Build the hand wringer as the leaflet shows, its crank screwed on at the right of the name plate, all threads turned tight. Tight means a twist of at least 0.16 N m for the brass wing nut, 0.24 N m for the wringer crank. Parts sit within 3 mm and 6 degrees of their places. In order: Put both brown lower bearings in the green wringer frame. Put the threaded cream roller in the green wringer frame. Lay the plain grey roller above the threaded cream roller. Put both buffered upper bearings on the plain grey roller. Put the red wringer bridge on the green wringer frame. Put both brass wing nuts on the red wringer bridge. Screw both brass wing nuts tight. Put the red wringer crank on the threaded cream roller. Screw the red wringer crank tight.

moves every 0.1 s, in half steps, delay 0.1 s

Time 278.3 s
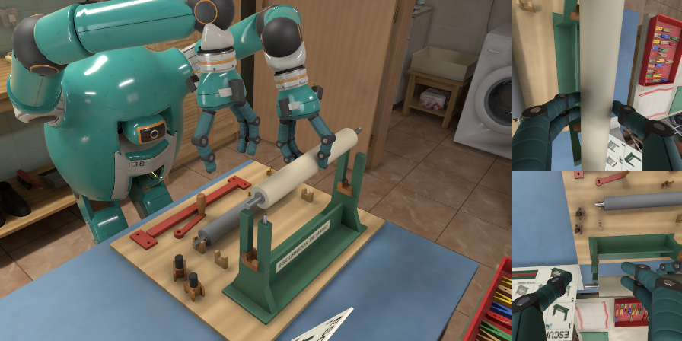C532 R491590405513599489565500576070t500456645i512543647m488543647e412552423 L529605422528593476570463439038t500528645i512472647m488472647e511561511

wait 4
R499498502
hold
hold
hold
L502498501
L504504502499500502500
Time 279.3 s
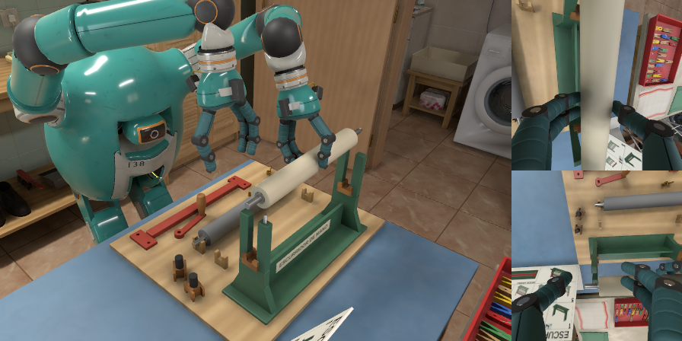C532 R491590405513599489565500576070t500456645i512543647m488543647e412552423 L529605422528593475570463439038t500528645i512472647m488472647e511560511

L505518504496500503500
L505532504
L505550504499502502500
L503560504
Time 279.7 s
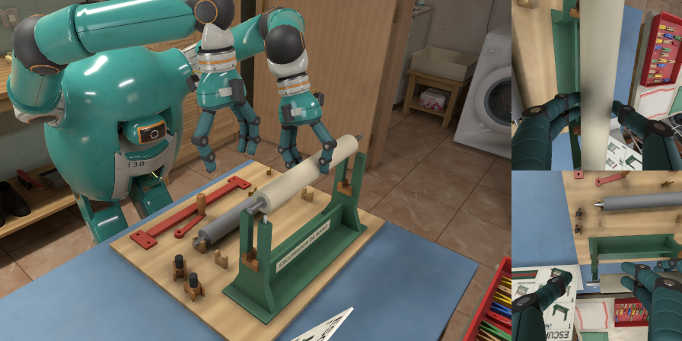C532 R491590405513599489565500576070t500456645i512543647m488543647e412552423 L530610422527593474570462440038t500528645i512472647m488472647e514562513

L500566500
L498564499
L499558502
L499546502
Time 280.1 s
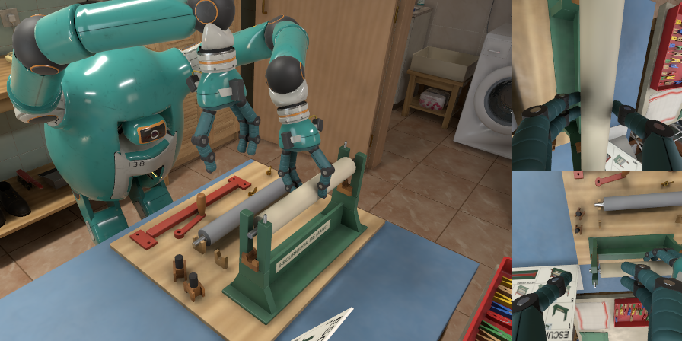C532 R491590405513599489565500576070t500456645i512543647m488543647e412552423 L531625422526593474570463439038t500528645i512472647m488472647e517568513

L499528502
L497512501
L497502501
Lt500488497i500512497m500512497
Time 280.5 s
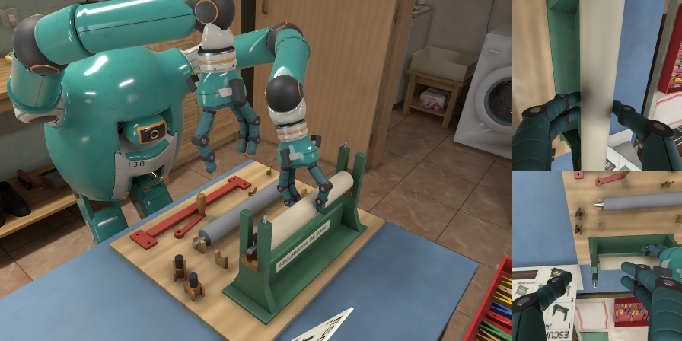C532 R491590405513599489565500576070t500456645i512543647m488543647e412552423 L531632423526593474570463439038t500528645i512472647m488472647e519571513

hold
hold
hold
hold
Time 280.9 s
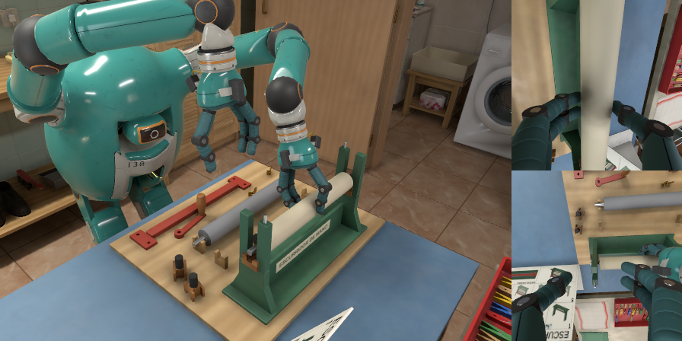C532 R491590405513599489565500576070t500456645i512543647m488543647e412552423 L530633423526593474570463439038t500528645i512472647m488472647e519571513

hold
hold
L499494502
hold
Lt500489497i500511497m500511497
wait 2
L497496501
L496500503
L498506504
